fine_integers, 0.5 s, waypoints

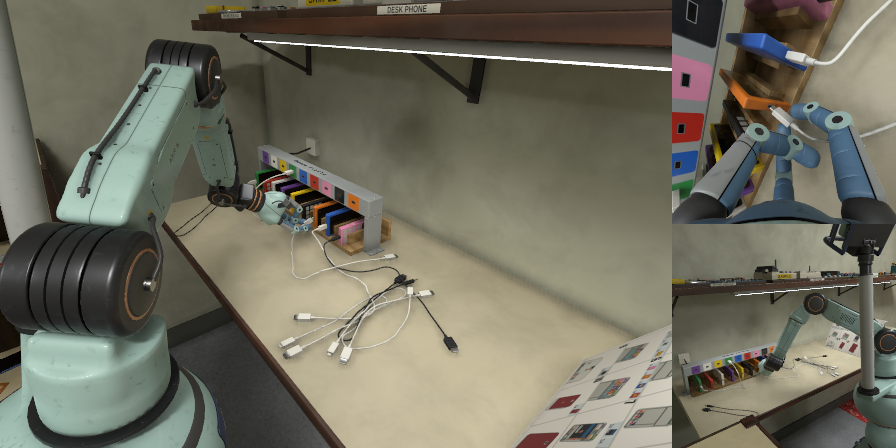R 501 374 42, 82 -20 -54, -52 13 -84, 26, tips 0 29 102, 15 9 146, -15 8 146. Base. Camera -15 -441 536, 54 70 -46, 80 -60 1
50095,37412,4247,-14394,18338,-10007,2598,0,2880,10202,1493,877,14647,-1475,817,14633,0,0,0

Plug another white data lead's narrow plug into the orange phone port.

50127,37404,4227,-14402,18321,-9999,802,0,2870,10208,193,177,14247,-175,117,14233,25,-3,-5
